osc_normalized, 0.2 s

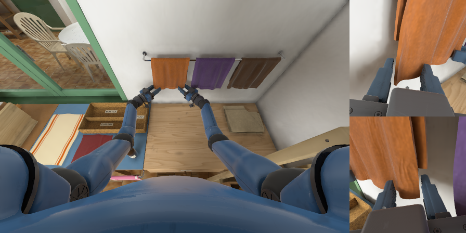R 763 -54 1086, 76 66 0, 66 -76 0, 42. L 755 134 1086, 73 -68 0, -68 -73 0, 45. Base. Head 0 58. Camera 99 0 1729, 53 0 -85, 0 -100 0

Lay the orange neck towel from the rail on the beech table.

[0.000, 0.000, 0.000, 0.000, 0.000, 0.000, 0.23, 0.004, -0.003, -0.003, 0.000, 0.000, 0.000, 0.23, 0.000, 0.000, 0.000, 0.000, 0.000]
